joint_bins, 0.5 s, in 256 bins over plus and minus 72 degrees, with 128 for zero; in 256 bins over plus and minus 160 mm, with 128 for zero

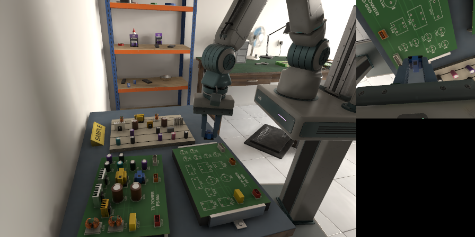R joints -31 35 0 114 0 31 -54, 456 234 101, 0 0 -100, 100 -10 0, 25. Torso joints 562. Camera 592 774 423, -6 -89 -45, -100 5 4

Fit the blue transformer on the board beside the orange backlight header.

120 138 134 123 119 123 121 0 128
